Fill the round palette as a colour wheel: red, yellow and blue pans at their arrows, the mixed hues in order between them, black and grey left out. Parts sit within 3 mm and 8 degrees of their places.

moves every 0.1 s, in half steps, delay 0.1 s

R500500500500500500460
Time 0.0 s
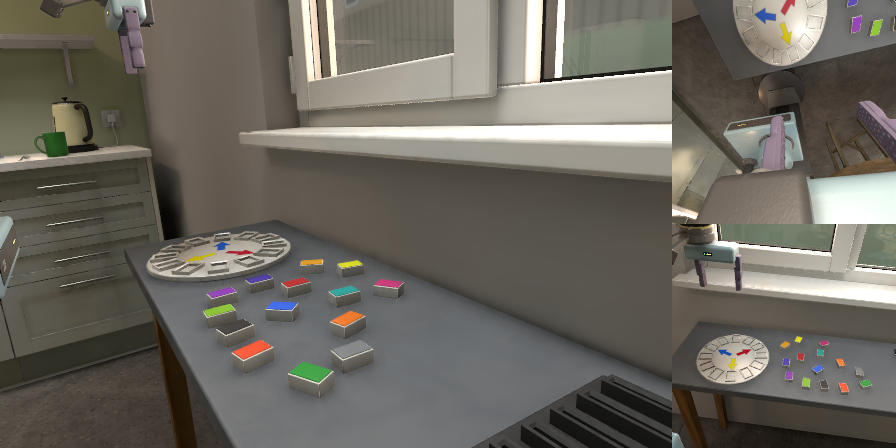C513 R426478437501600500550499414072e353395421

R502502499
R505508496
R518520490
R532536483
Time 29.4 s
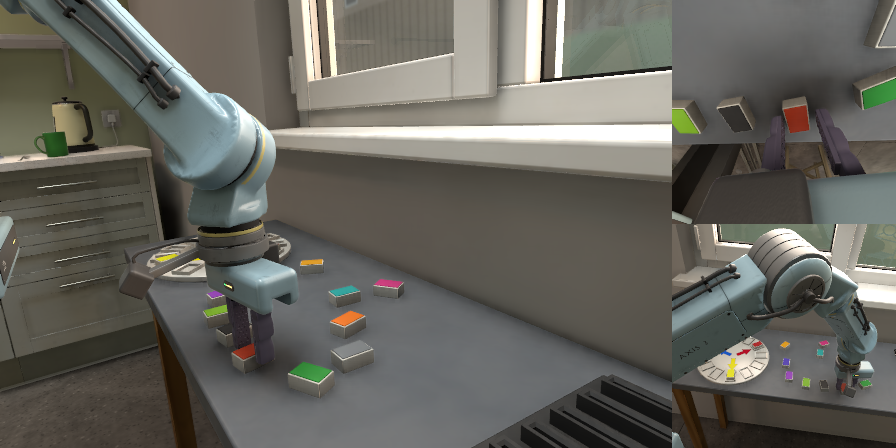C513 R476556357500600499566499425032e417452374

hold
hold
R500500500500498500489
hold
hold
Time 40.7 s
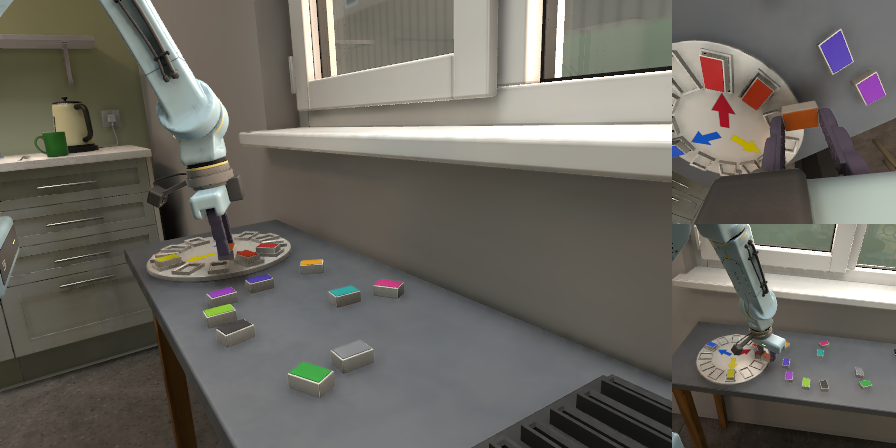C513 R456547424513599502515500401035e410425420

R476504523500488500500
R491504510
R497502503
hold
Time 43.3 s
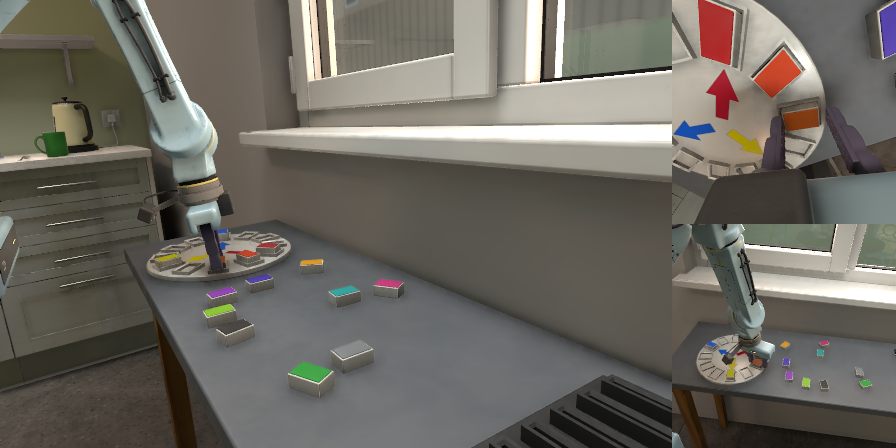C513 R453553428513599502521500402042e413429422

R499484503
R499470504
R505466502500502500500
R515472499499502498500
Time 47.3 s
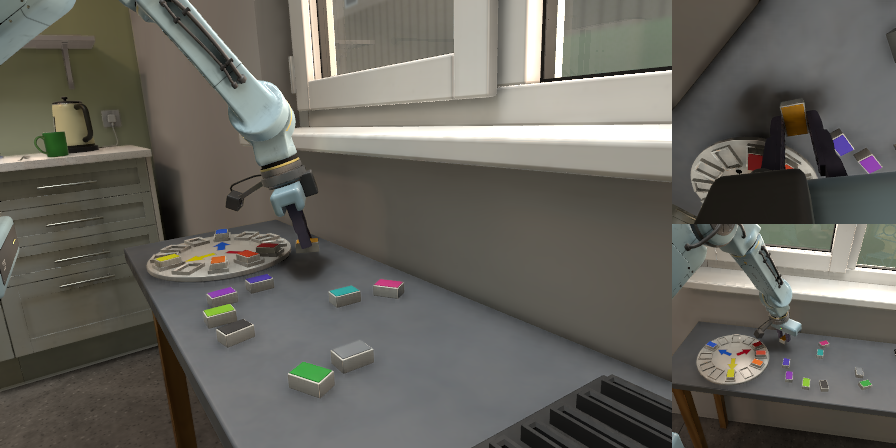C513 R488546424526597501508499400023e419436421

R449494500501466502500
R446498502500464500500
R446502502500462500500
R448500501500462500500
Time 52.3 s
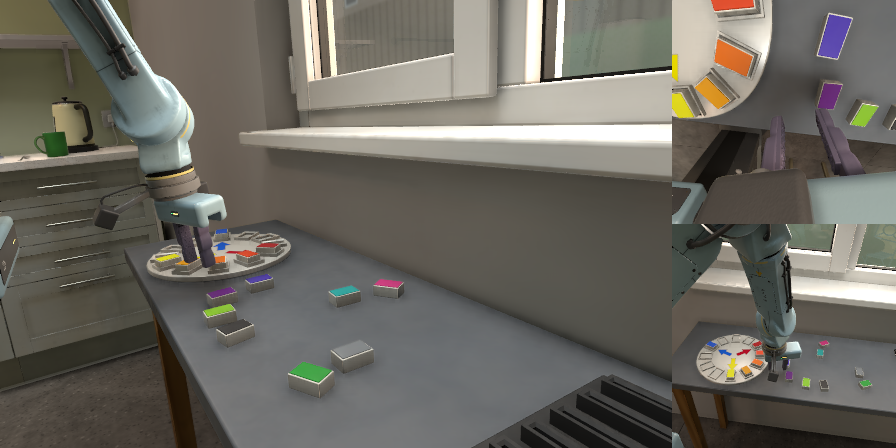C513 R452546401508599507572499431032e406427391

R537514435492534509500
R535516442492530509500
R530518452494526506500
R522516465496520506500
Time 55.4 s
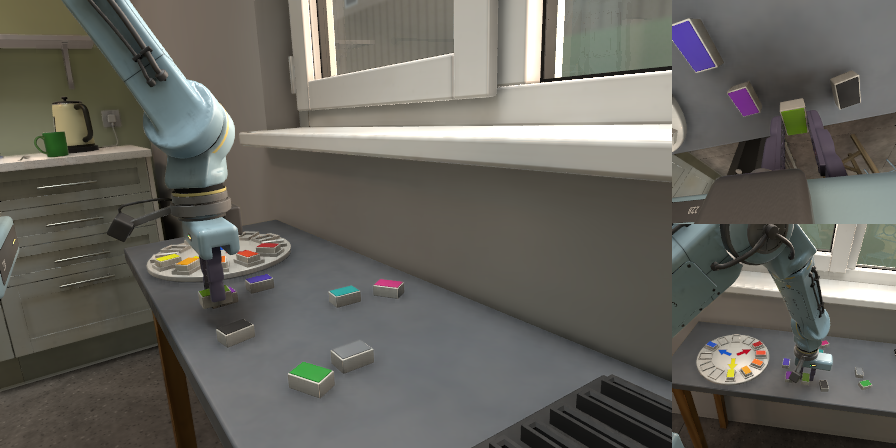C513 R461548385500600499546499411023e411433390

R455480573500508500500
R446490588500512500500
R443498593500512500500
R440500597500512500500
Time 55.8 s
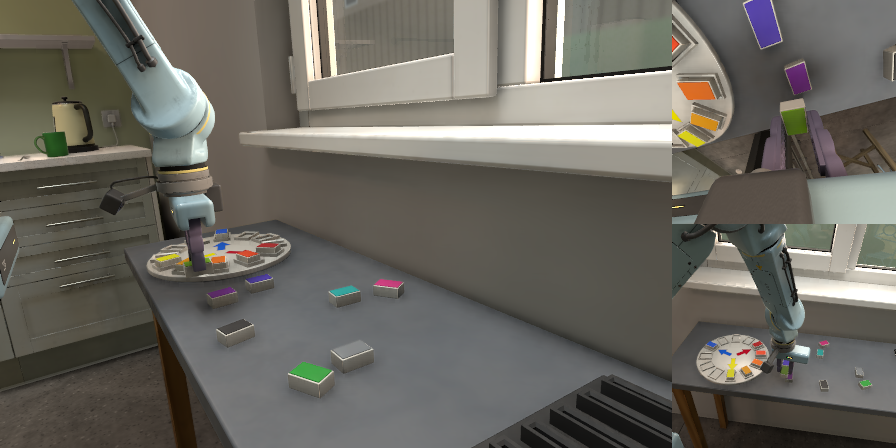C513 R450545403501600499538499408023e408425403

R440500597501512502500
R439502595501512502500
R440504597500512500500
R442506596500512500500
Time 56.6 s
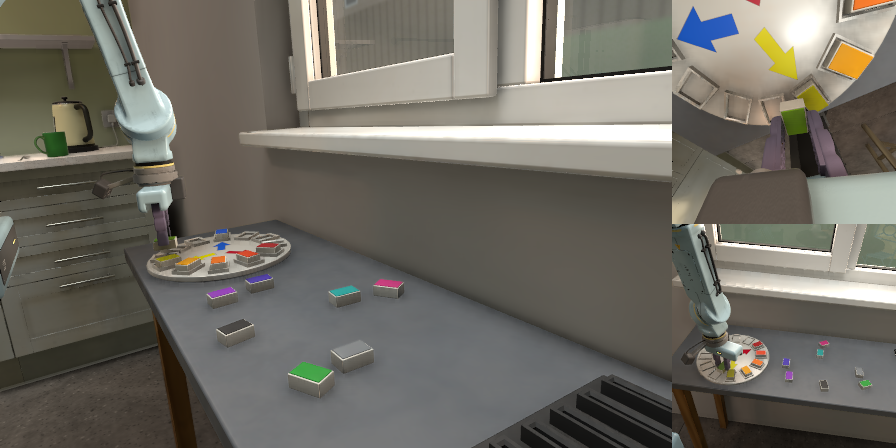C513 R426548442501600499522499402023e401419435

R488506521
R496502508
hold
R500500500
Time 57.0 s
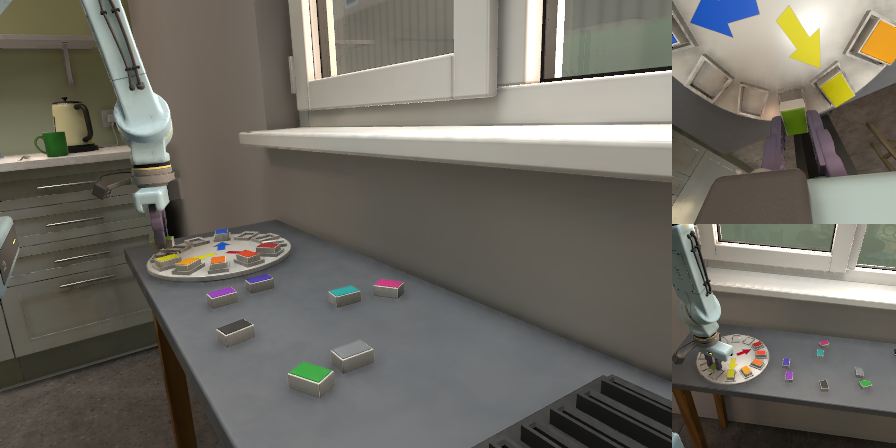C513 R425548445501600499521499402023e401420438

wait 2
R500508500500502500500
R500518500502502499500
R500520500
R500516500
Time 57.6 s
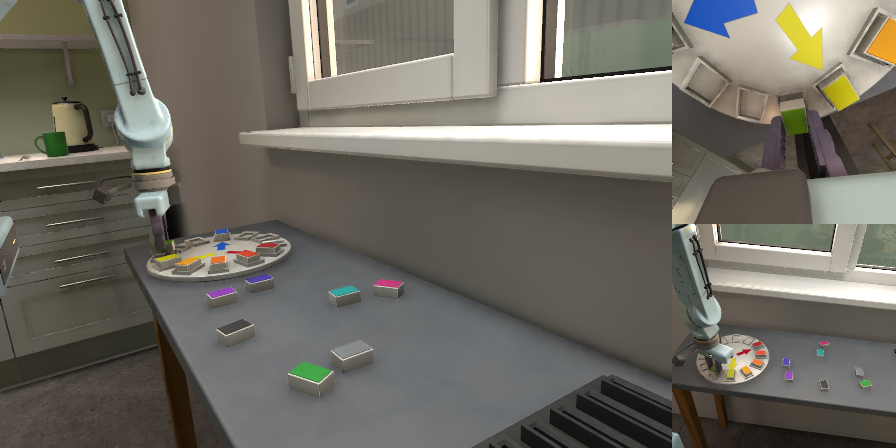C513 R425551445501600500520500402023e403422438

R500514500
R502512499
hold
R500504500
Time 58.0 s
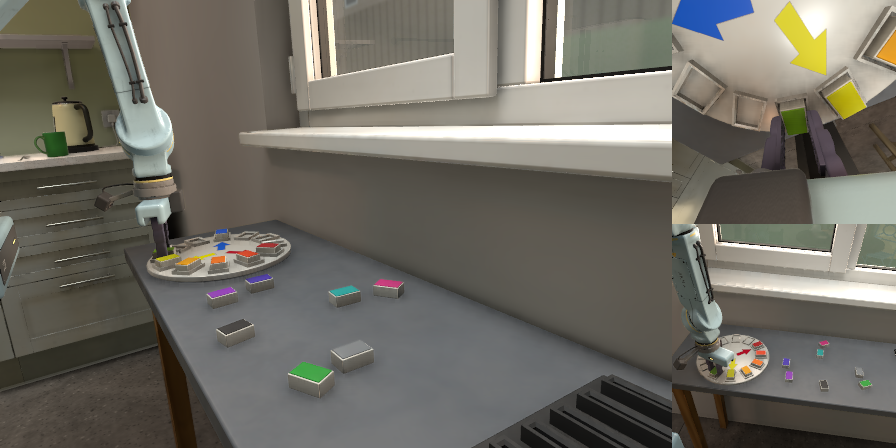C513 R425554445501600500520500402023e405424439

hold
hold
R500502500500500500510
R500502500500500500509
R500500500
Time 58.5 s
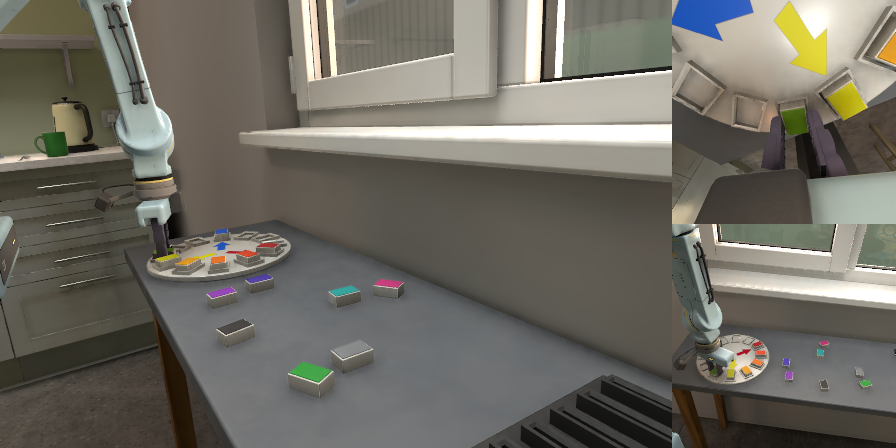C513 R425554445501600500520500402032e405424439

hold
R500498500
R499488503
R499476503
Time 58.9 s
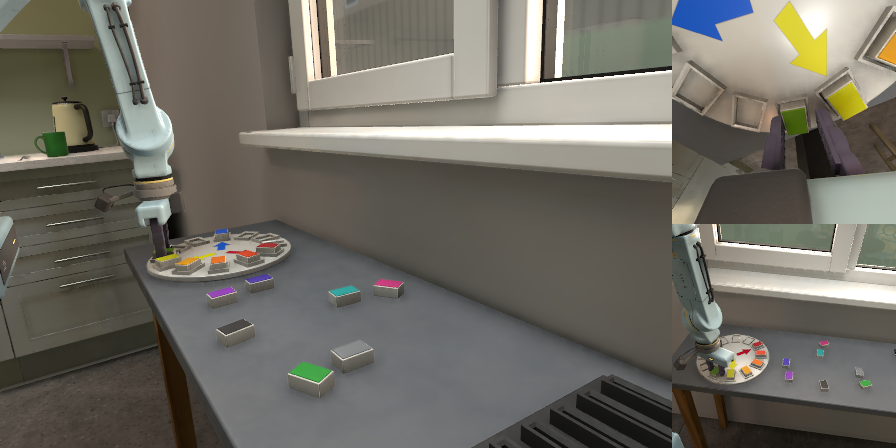C513 R425553445501600500520500402032e404423439

R502470499
R509472489500502500500
R524478471500508500500
R536486452501512502500
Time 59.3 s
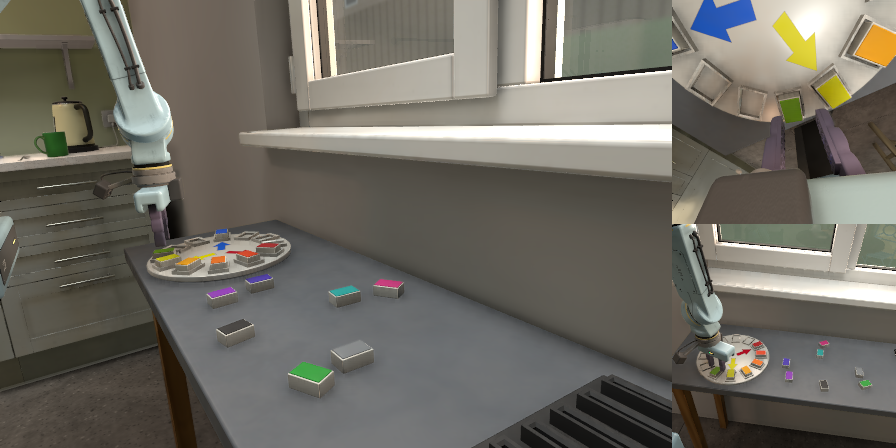C513 R427547442501600500518500402032e401419435

R548494431501516502500
R558498417500518500500
R565500412500520500500
R563502413500520500500
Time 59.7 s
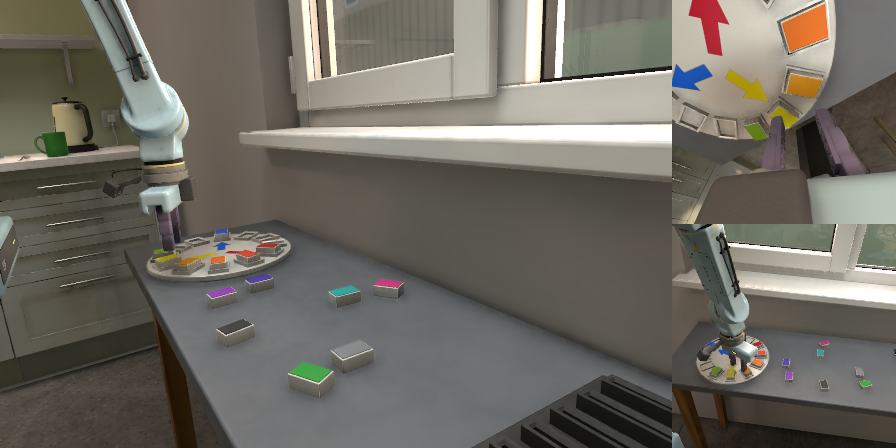C513 R439546425500600500505500400032e405421422

R563500413500520500500
R564500410500520500500
R563500413499520498500
R564500410497520499500
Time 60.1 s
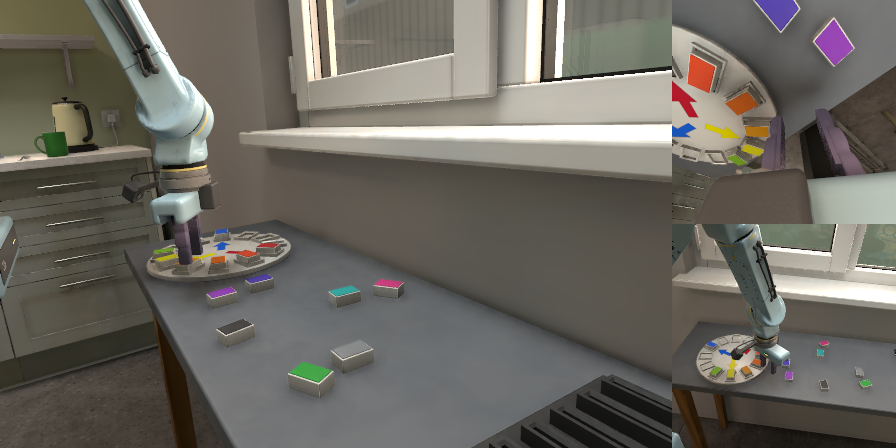C513 R452546406500600500490500401032e410426410

R564500410500520500500
R564500410500520500500
R564500410500522500500e521540450
R565500412500520500500e522544452
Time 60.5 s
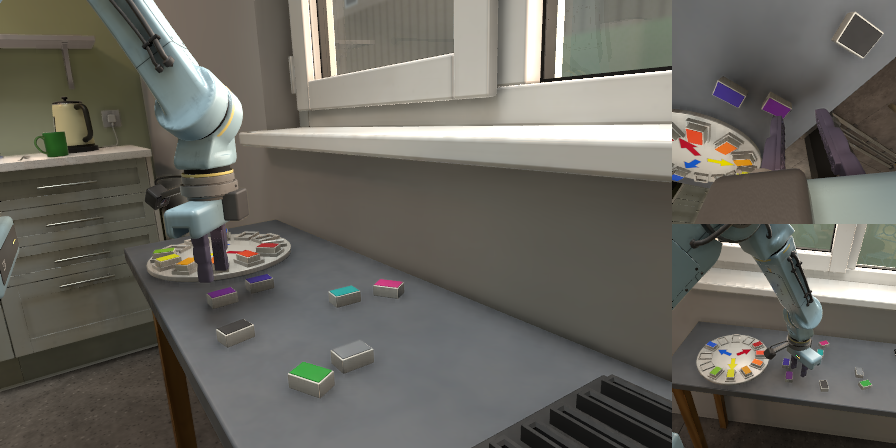C513 R466546387500600500475500403032e414433400

R564500410500520500500e522548454
R563500413499520498500e524552460
R563504413497520499500e526560459
R563508413498520501500e528570459
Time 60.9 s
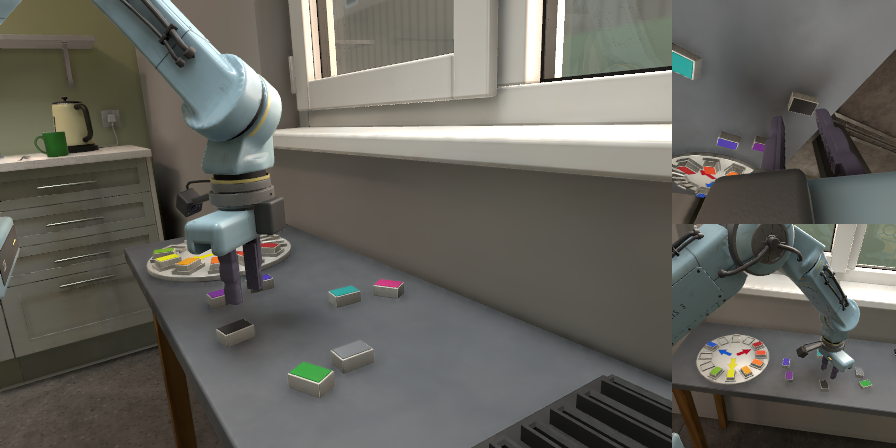C513 R480546367500600499461499408032e420445390

R562512415500520500500e529580461
R561516418499518498500
R550516430499516498500
R539516447500512500500
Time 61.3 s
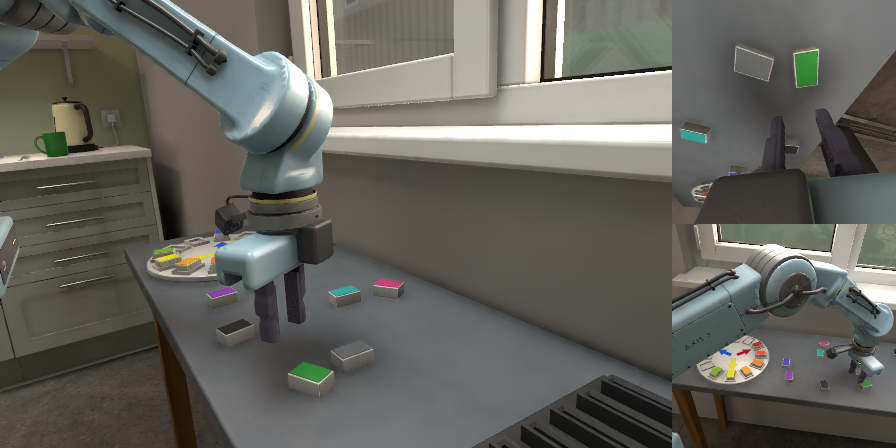C513 R492549350499600499448499414032e425463382

R524514466500508500500
R513510483
R506504494
hold
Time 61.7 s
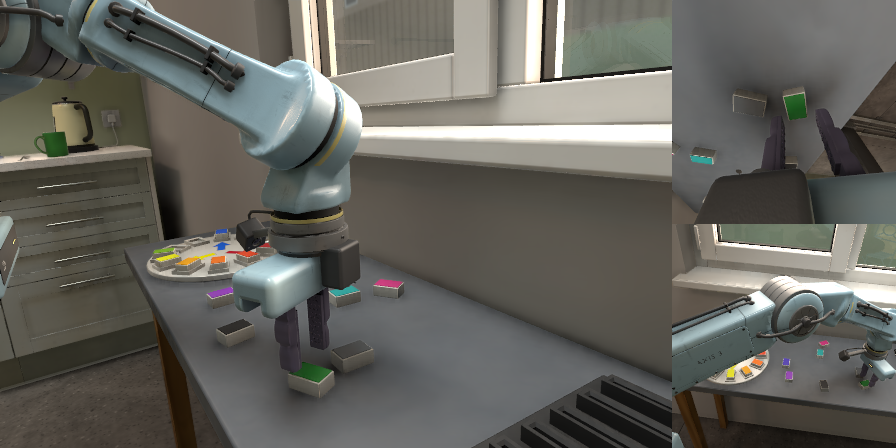C513 R496551345499600499445499416032e427473379

hold
hold
hold
R501508502499500498500
R501516502
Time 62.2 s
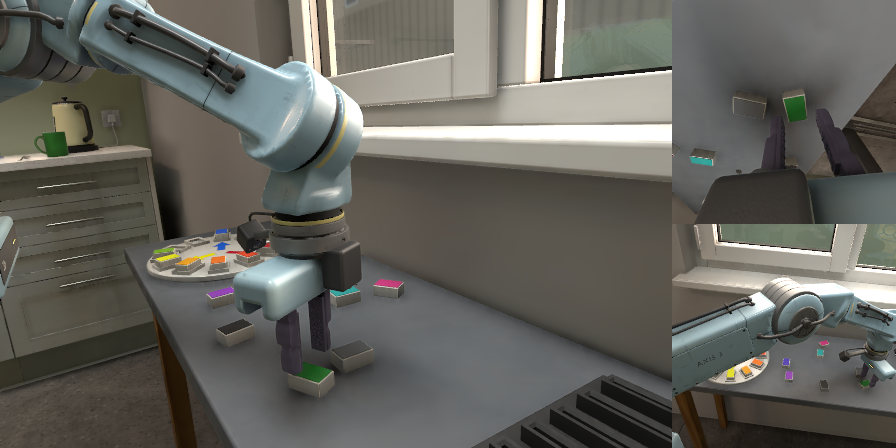C513 R496551345500600499445499416032e427472379

R501520502499502498500
R500518500
R499514498
R499510496
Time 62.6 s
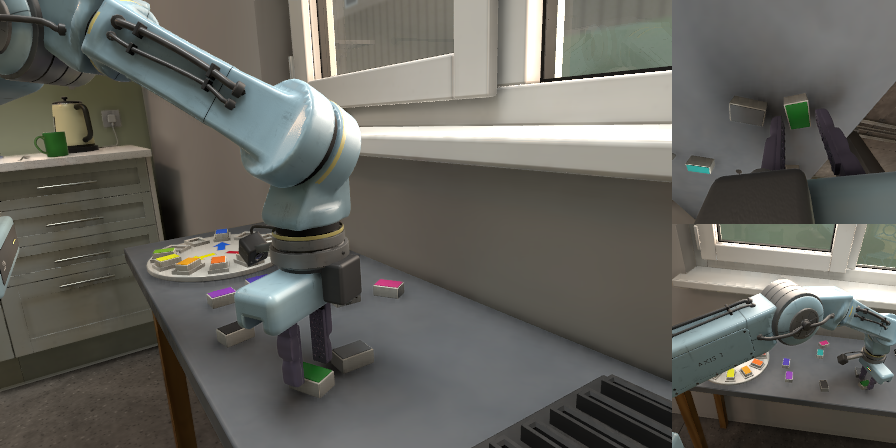C513 R496555345501600499445499417032e427474379

hold
hold
hold
R500500500500498500489
hold
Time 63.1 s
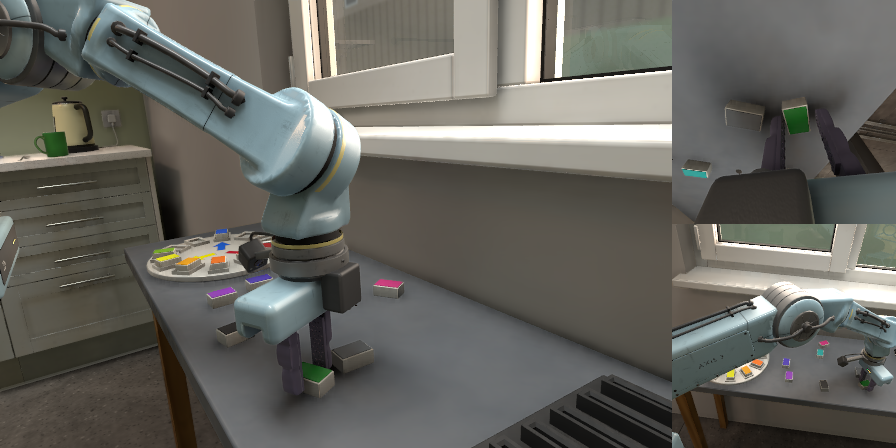C513 R496556345501600499445499417032e427475379

R500500500500500500500
R499500498500502500496
R500490500
R500472500
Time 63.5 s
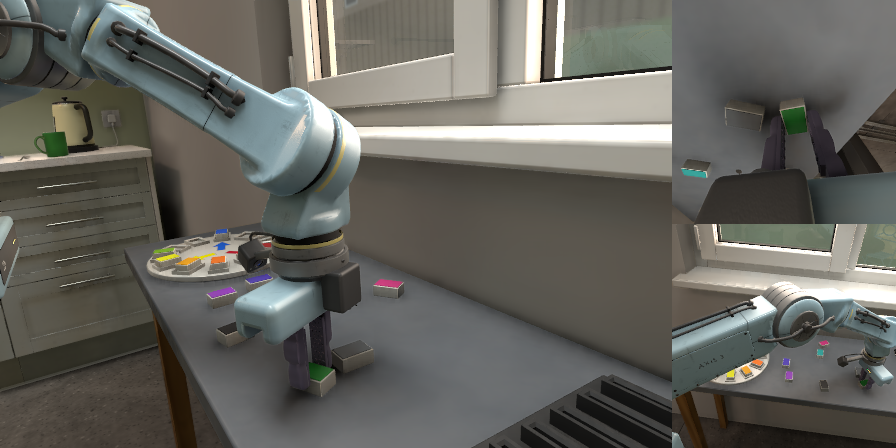C513 R495556345501600499445499417023e427474379

R496458506500498500500
R490454514
R480462534500498500500
R465476558500496500500
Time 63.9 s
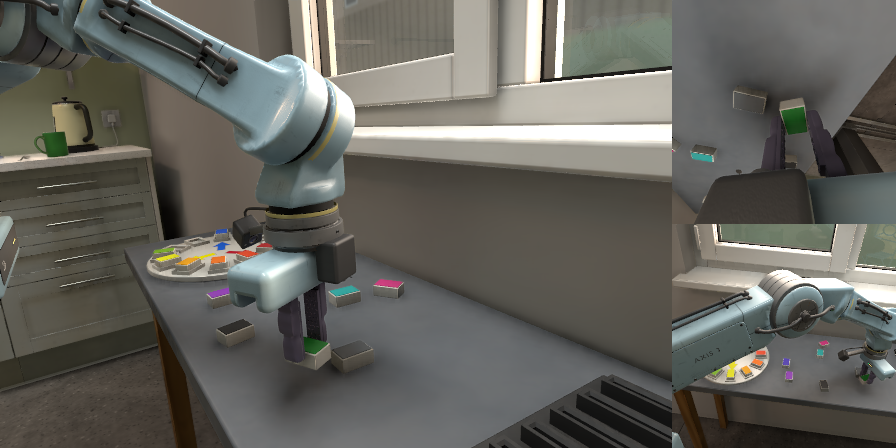C513 R494548347501600499445499416023e425464382

R453486578500494500500
R445492587501494502500
R441498594501494502500
R440500597500494500500
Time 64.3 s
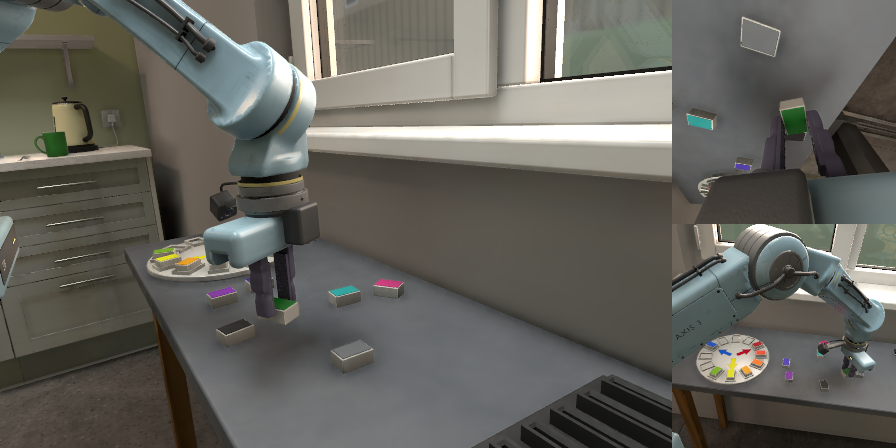C513 R484545364501600499449500414023e421446392

R441500594500494500500
R441500594501492502500
R441500594501492502500
R439500595501494502500
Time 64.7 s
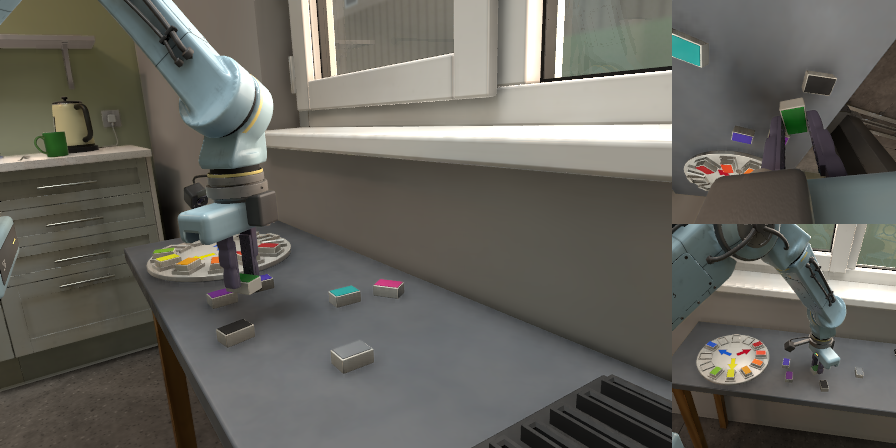C513 R471545385501600499454500411023e416434403

R441500594500494500500
R443500593500494500500
R440500597501492502500
R441500594501492502500
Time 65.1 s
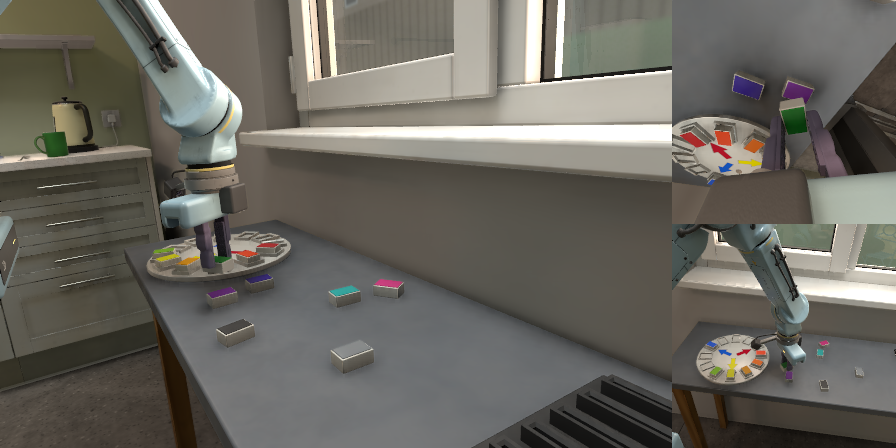C513 R458545406501600499458500409023e411427415

R441500594502494499500
R441500594500494500500
R441500594500492500500
R441502594500492500500
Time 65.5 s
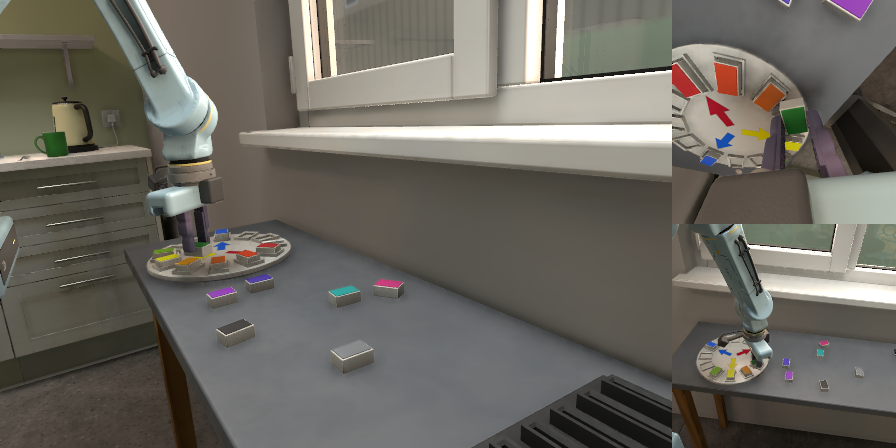C513 R446545426501600500462500407023e406422428

R441504594501494502500
R443508593501494502500
R447508586500494500500
R454508575500494500500
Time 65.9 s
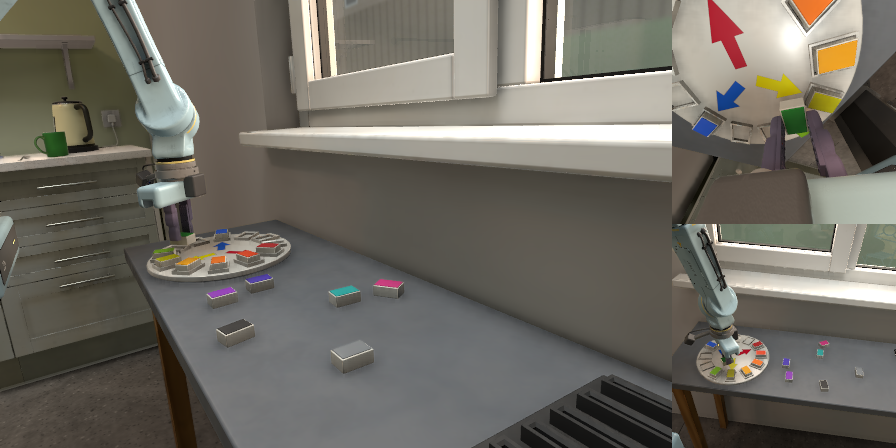C513 R433547447501600500467500406023e401421442

R466508556
R481506532
R492504513502498499500
R497502503
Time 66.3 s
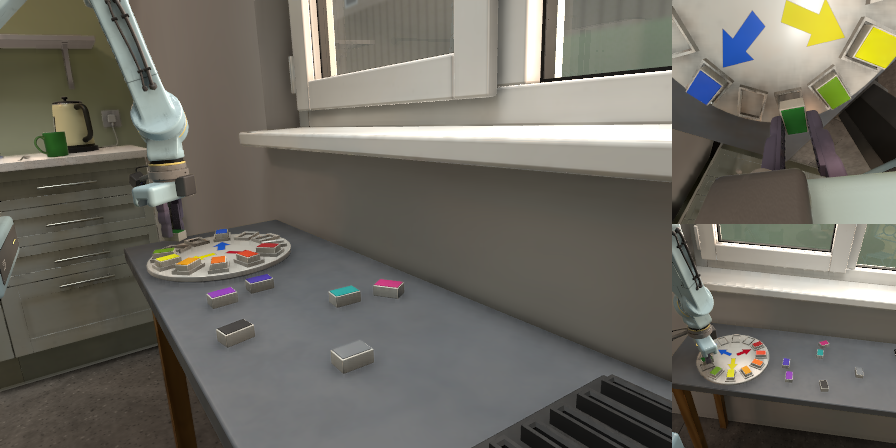C513 R427548457501600500469500405023e399421448

hold
hold
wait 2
R500508500498502501500
R500516500
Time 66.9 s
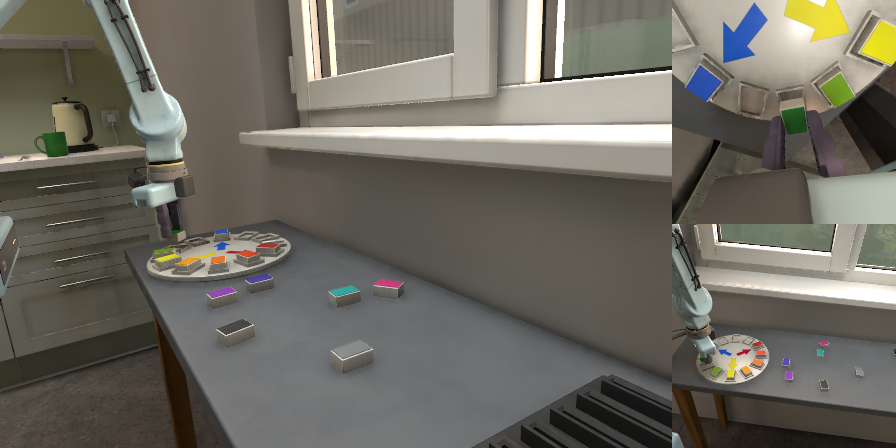C513 R427548457501600501470501405023e399422449

R501518502
R500516500
R500514500
R500510500
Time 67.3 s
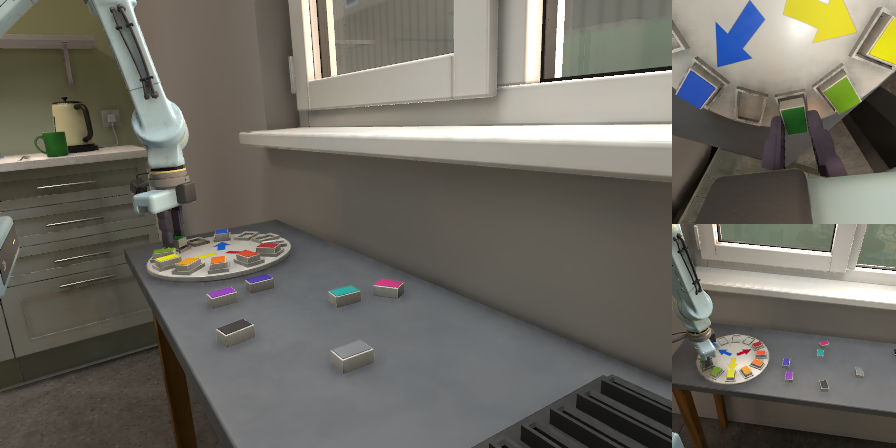C513 R427552457501600500469500405023e401424450

R500508500
hold
hold
hold
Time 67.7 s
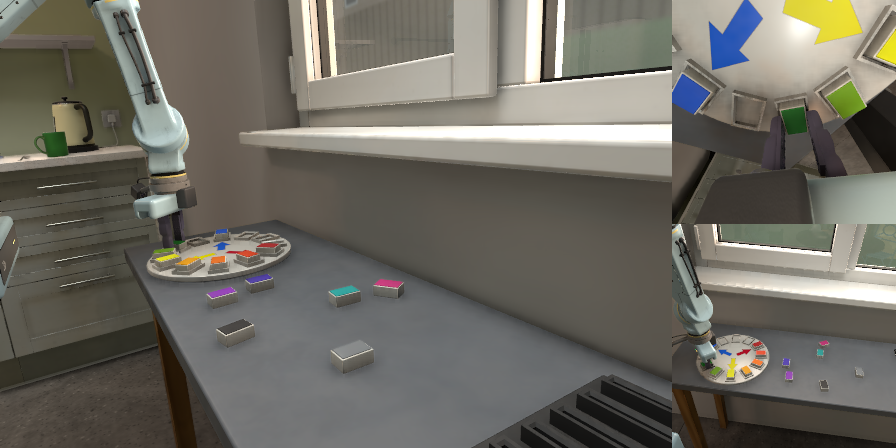C513 R427553457501600500469500405023e402425450

R500500500500500500510
R500500500500500500509
hold
hold
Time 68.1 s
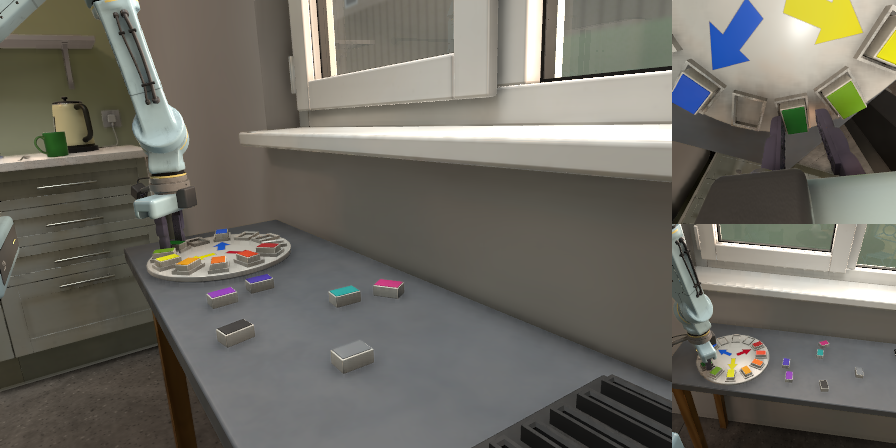C513 R427553457501600500469500405032e402425450

R501492502
R501476504
R504466501
R509468495500498500500
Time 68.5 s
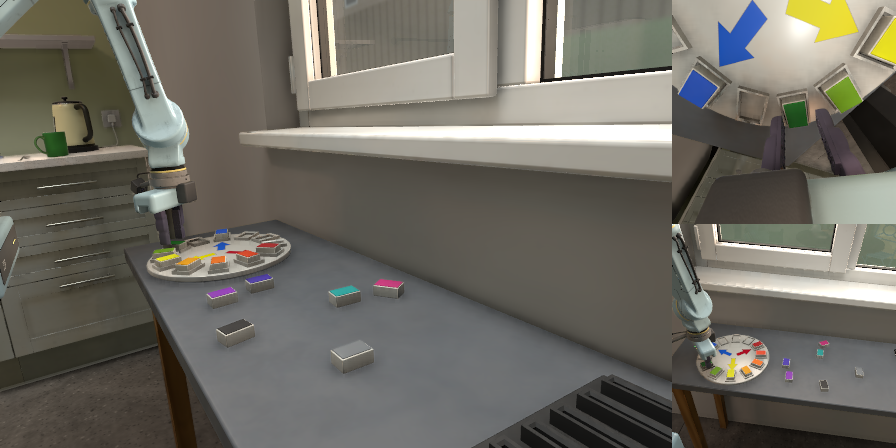C513 R427549458501600500469500405032e399422449

R522476484500494500500
R536488469500490500500
R555496451500484500500
R570500438500480500500e539516440
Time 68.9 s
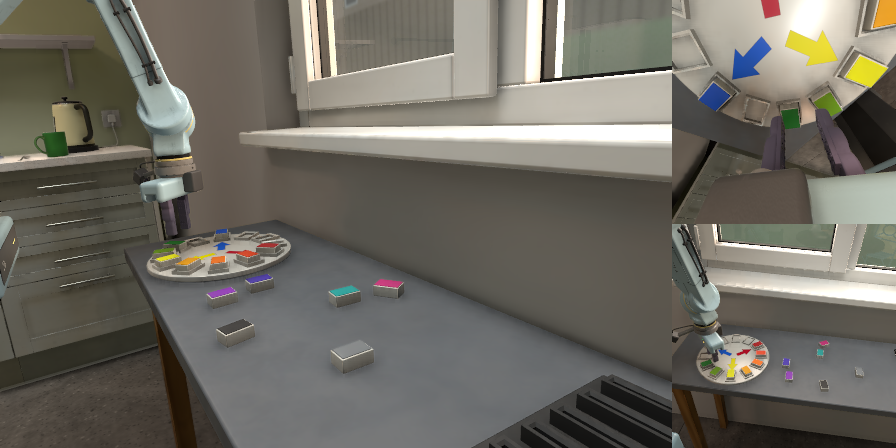C513 R435546451501600500476500403032e401421443

R578500433500476500500e541520433
R583502427500476500500
R583500429500476500500
R582500430500476500500
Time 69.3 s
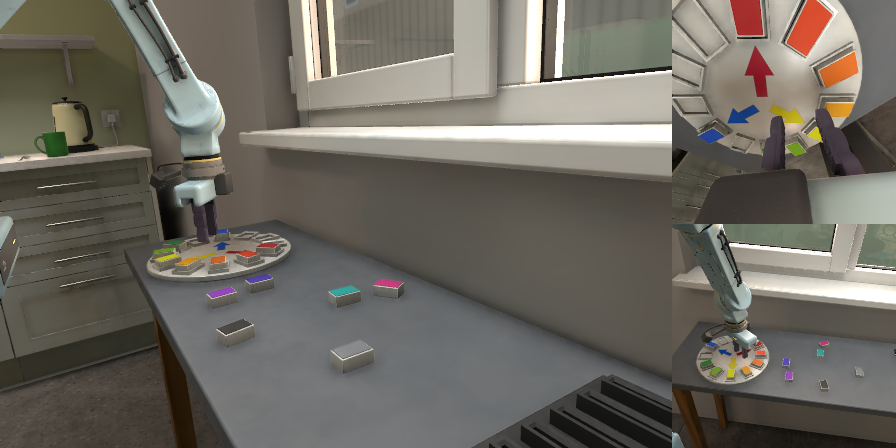C513 R452546436500600500494500400032e409426429

R583500429500476500500
R581500428500476500500
R583500427500476500500
R583500429499476498500
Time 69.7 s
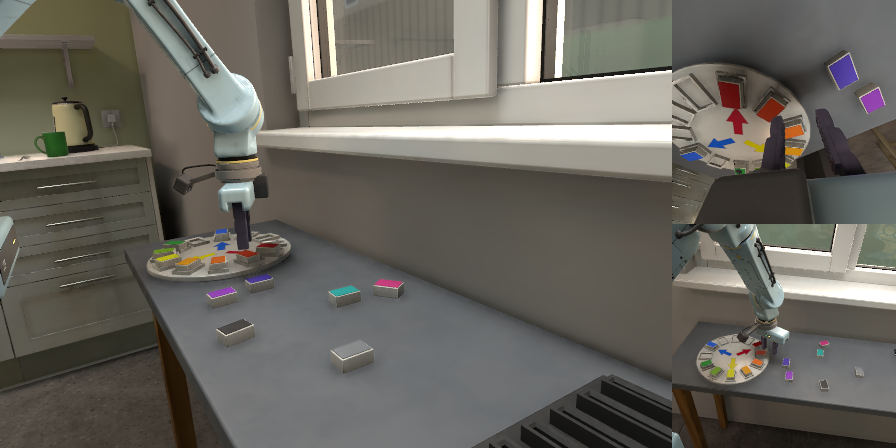C513 R470546420500600499512499401032e416433416

R583502429501476497500
R582504430502476499500
R582510430500476500500
R583516429499476498500
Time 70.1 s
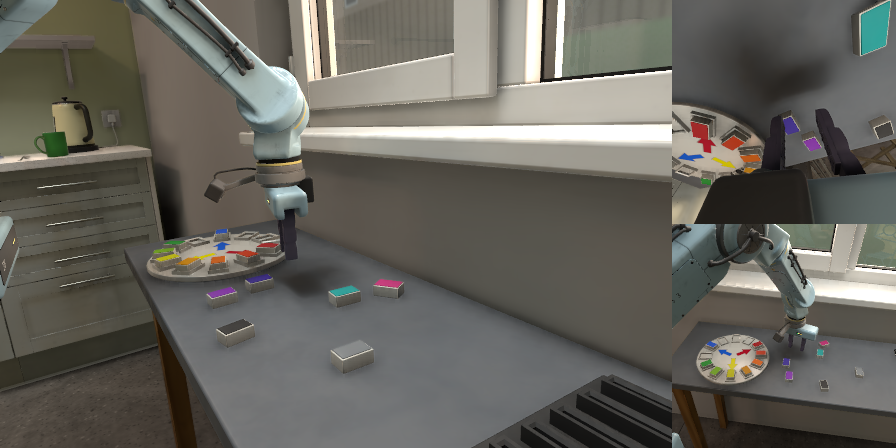C513 R488547405500600500530500405032e423445405

R573518437499478498500
R557518451500482500500
R538514468500488500500
R519512483
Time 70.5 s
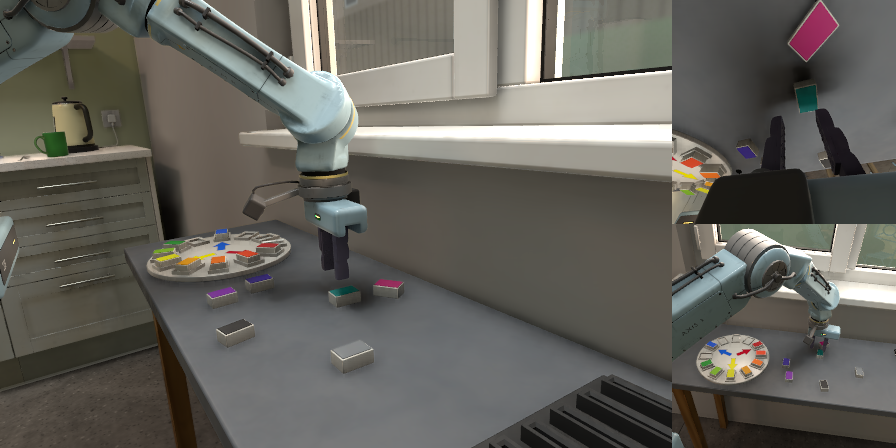C513 R500550393500600499543500410032e429460399

R508506493499498498500
hold
hold
hold
hold
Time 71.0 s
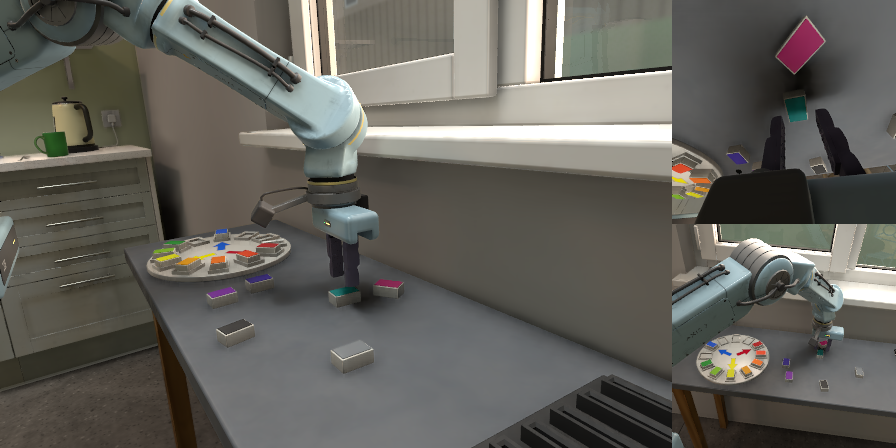C513 R501551392501600499544499410032e430461399

hold
R498510501
R498520501
R500524500
R499520498
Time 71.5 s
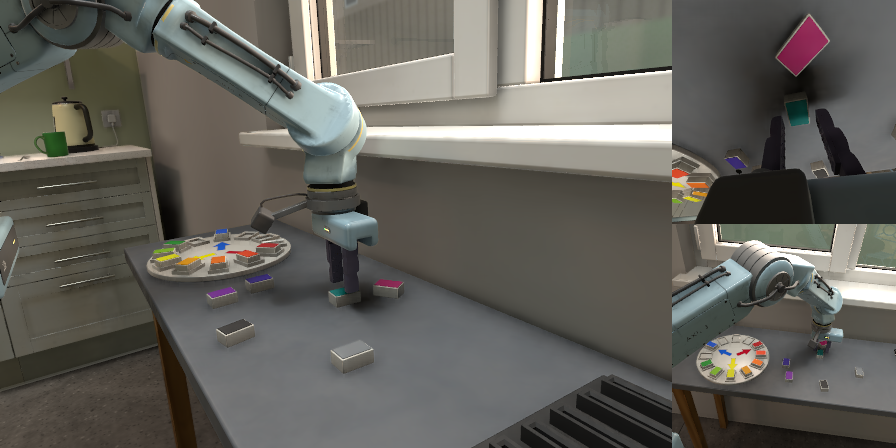C513 R501554393501600499544499410032e430463399

R501514497
R501508497
R501504497
hold
